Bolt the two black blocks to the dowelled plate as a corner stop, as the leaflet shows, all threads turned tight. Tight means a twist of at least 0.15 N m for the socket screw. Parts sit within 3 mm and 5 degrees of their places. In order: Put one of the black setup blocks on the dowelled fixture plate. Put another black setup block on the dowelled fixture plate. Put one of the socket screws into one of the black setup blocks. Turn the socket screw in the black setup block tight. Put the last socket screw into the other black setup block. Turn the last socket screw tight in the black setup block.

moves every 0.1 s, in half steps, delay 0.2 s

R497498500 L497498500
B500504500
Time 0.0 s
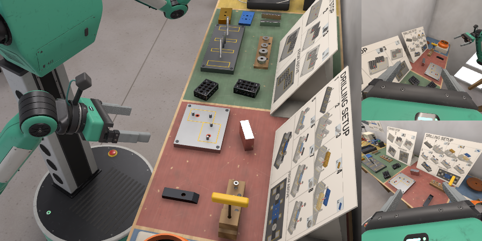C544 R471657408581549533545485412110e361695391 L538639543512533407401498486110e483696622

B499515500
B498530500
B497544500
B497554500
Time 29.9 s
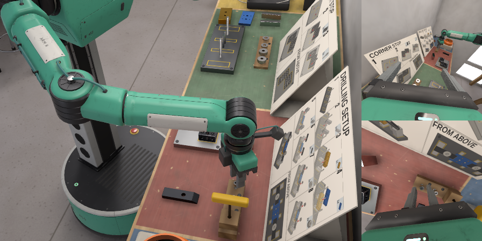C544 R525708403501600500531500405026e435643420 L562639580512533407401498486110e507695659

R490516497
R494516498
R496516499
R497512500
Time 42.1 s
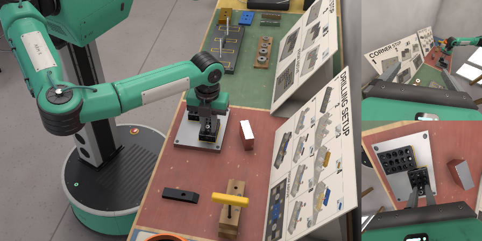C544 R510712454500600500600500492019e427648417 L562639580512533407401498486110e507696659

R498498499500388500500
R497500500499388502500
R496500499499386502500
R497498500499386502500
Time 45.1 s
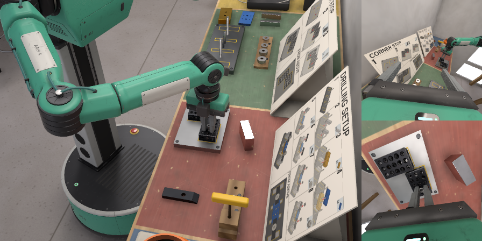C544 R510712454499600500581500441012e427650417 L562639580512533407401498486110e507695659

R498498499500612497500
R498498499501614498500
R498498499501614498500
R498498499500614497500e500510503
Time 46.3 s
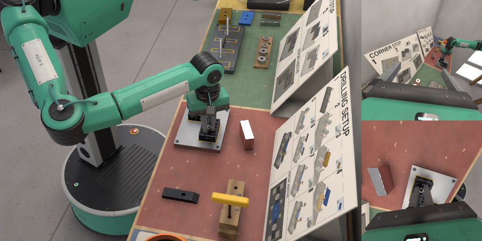C544 R510712454500600500400500499012e425661420 L562639580512533407401498486110e507696659

R497500498501614498500e500516507
R497500498501606498500
R498500499501568498500
hold
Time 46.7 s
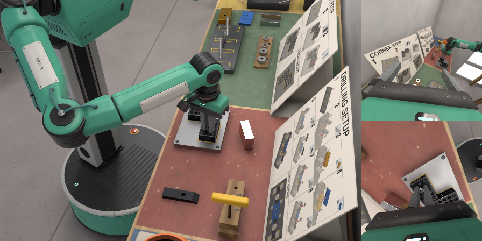C544 R510712454500600500430500571012e424665421 L562639580512533407401498486110e507695659

R498498499500504500500
hold
R498500499500500500510
R498500499498500499507
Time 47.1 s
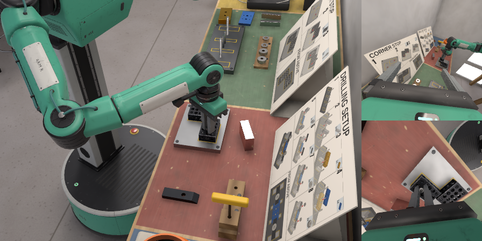C544 R510712454500600501439499579012e425666421 L562639580512533407401498486110e507695659

hold
R497498500
R497498500500492500500
R497498500500452500500
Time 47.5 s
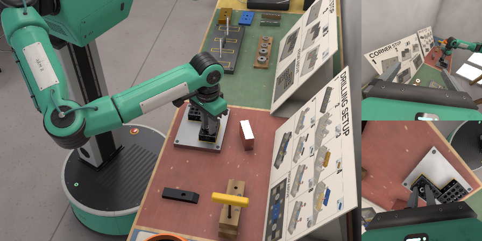C544 R510712454500600500439500579019e425666421 L562639580512533407401498486110e507695659

R497498500500412500500
R496498499499392502500
R496498499499386502500
R497498500499386502500
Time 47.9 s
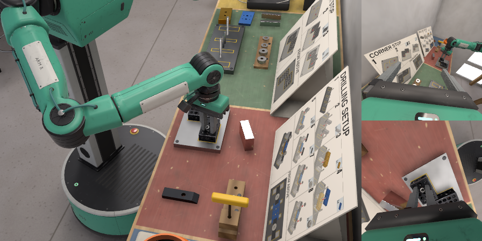C544 R510712454500600500407500537019e425663420 L562639580512533407401498486110e507695659

R498498499499386502500
R498498499499388502500
R496498499500388500500
R497498500500386500500
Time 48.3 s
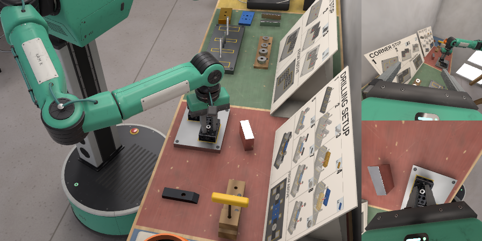C544 R510712454499600500410499456019e426658419 L562639580512533407401498486110e507695659

R497498500499386502500
R497498500499386502500
R497498500500388500500
R498498499500388500500
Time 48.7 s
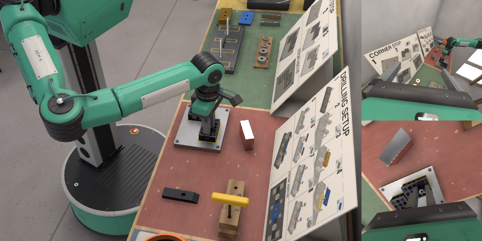C544 R510712454499600500473500404019e426654418 L562639580512533407401498486110e507695659

R496500499499386502500
R497498500499386502500
R497498500499386502500
R497498500500388500500
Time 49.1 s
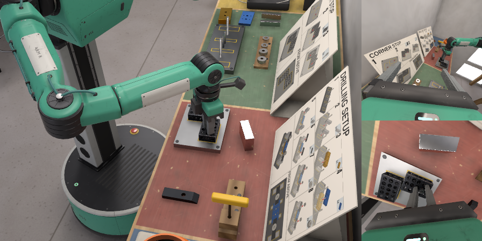C544 R510712454499600500553500415019e427651417 L562639580512533407401498486110e507695659

R497498500500388500500
R497498498499386502500
R497498500499386502500
R497498500499388502500
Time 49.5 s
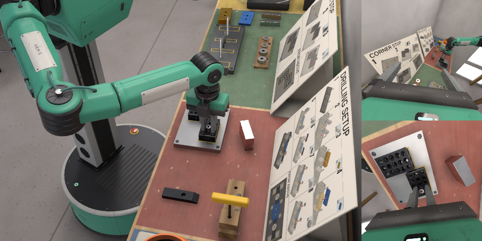C544 R510712453500600500598500482019e427648417 L562639580512533407401498486110e507695659

R497498500499388502500
R497498500499386502500
R497498500499386502500
R497498500499386502500
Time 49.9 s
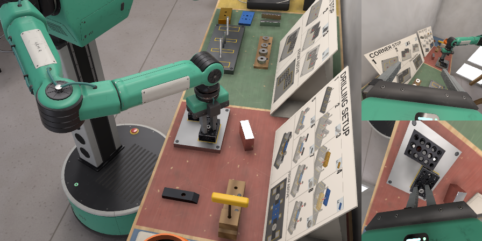C544 R510712454500600500579500561019e427645416 L562639580512533407401498486110e507695659

R498498499499386502500
R498498499499388502500
R496498499499396502500
R496500499502434501500
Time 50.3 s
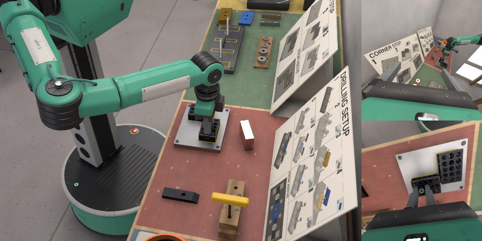C544 R510712454500600500508500600019e428643416 L562639580512533407401498486110e507695659

R497500500500474500500
hold
R497498500500500500481
hold
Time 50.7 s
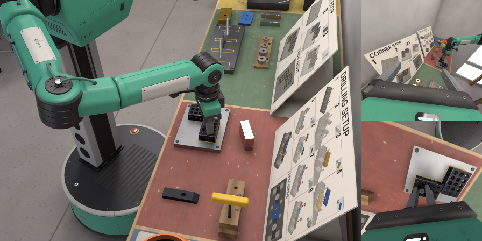C544 R510712454500600500478500598019e428642416 L562639580512533407401498486110e507695659

hold
hold
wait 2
R498498499501546498500
R498498499501594498500
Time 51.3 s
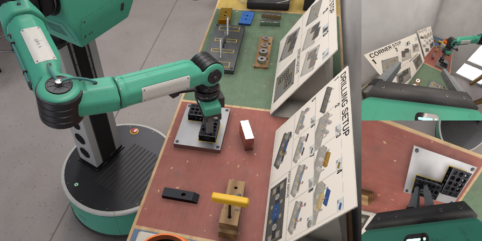C544 R510712454500600500478500598012e428642416 L562639580512533407401498486110e507695659

R498498499501612498500
R498498499501612498500
R498498499500612497500
R498498499500614497500
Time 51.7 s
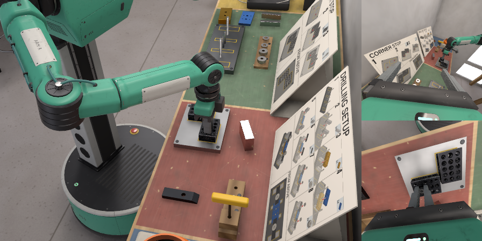C544 R510712454500600500550500587012e427644416 L562639580512533407401498486110e507695659

R498498499500614497500
R498498499500614497500
R498498499500614497500
R498498499500614497500
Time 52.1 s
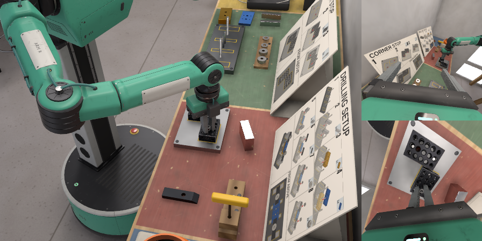C544 R510712454499600500598501521012e427647417 L562639580512533407401498486110e507695659

R498498499501612496500e497510500
R498498499501612496500
R500498500501614496500
R500498500500614497500
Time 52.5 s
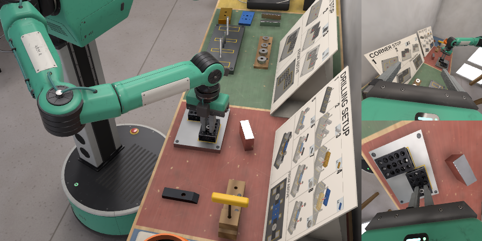C544 R510712454499600500581501442012e426650417 L562639580512533407401498486110e507696659

R500498500500614497500
R500498500500614497500
R500498497500614497500e500510503
R500498497500612497500
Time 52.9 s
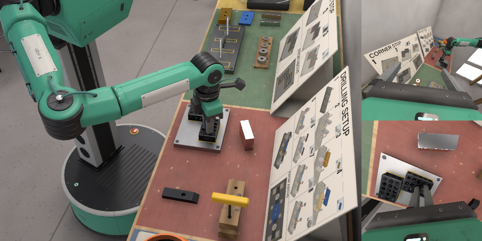C544 R510712454499600500511500401012e426654418 L562639580512533407401498486110e507696659

R500498497500612497500
R500498497500614497500
R500498497500614497500
R500498497500614497500
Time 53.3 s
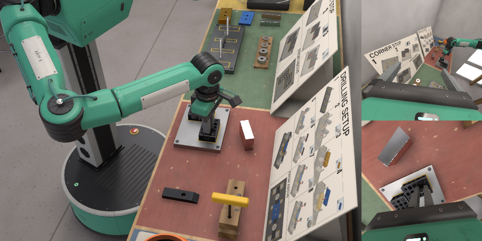C544 R510712454499600501434500425012e426657418 L562639580512533407401498486110e507696659

R500498497500614497500
R500498497500614497500e501514506
R500498497500614497500
R500498497500614497500
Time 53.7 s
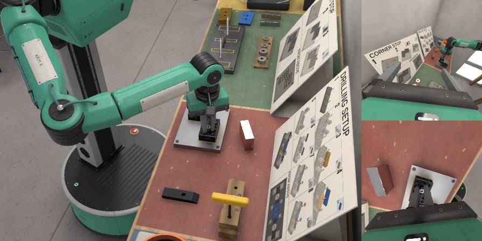C544 R510712454499600501400499498012e425661419 L562639580512533407401498486110e507695659

R500498497500614497500
R500498497500606497500
R500498497500568497500
hold
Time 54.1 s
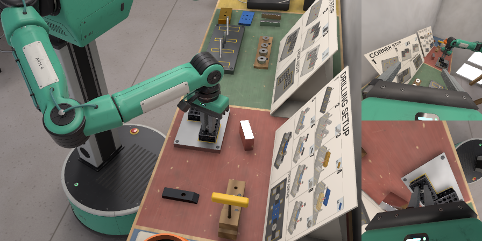C544 R510712454499600501430499571012e425665421 L562639580512533407401498486110e507696659

hold
hold
R500498497500500497510
R500498497500500497507
hold
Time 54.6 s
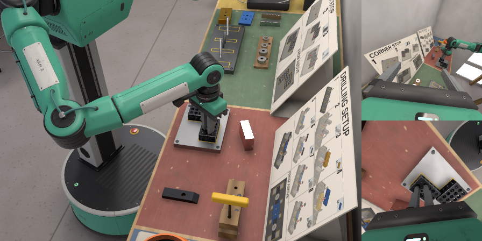C544 R510712454499600501439499579012e425666421 L562639580512533407401498486110e507696659

hold
R497498500500474500500
R497498500499430502500
R496498499499398502500
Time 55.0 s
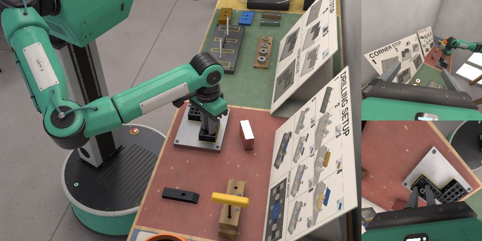C544 R510712454500600500437500578019e425665421 L562639580512533407401498486110e507696659

R497498500499388502500
R497498500497388500500
R497498500500386500500
R496500499500386500500
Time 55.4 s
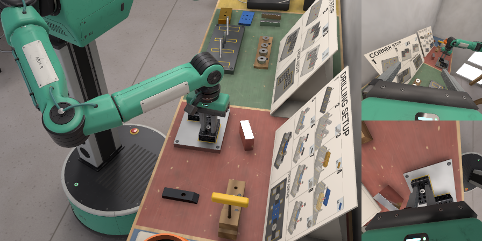C544 R510712454499600500401499516019e425661420 L562639580512533407401498486110e507696659

R497498498499388502500
R497498500499388502500
R497498500499386502500
R497498500500386500500
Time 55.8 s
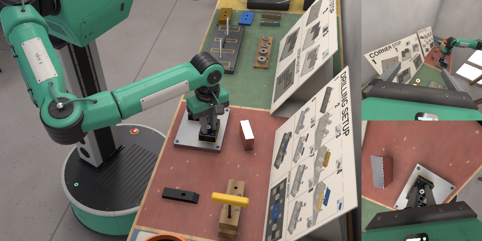C544 R510712454499600500421499438019e426657419 L562639580512533407401498486110e507696659

R497498500500386500500
R498498499499386502500
R497498498499388502500
R497498500500388500500
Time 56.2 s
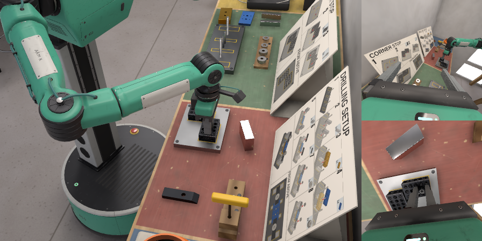C544 R510712454500600500494500400019e426653418 L562639580512533407401498486110e507696659

R497498500500386500500
R497498500499386502500
R497498500499388502500
R497498500499388502500
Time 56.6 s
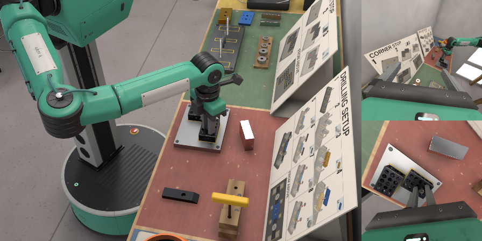C544 R510712454500600500570500428019e427650417 L562639580512533407401498486110e507696659

R497498500499386502500
R496498499499386502500
R498498499500386500500
R498498499500388500500
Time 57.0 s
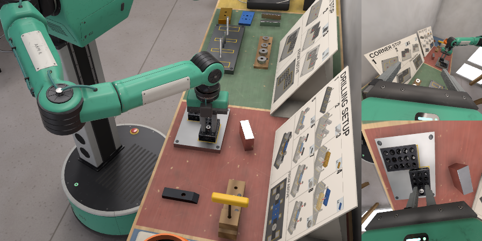C544 R510712454500600499600500503019e427647417 L562639580512533407401498486110e507696659

R496500499499388502500
R497498500499386502500
R497498500499386502500
R497498500499388502500
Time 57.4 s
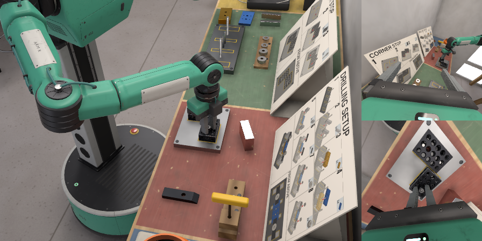C544 R510712454500600500565500576019e427644416 L562639580512533407401498486110e507696659

R497498500499388502500
R497498500499412502500
R496498499499456502500
R497498500500488500500
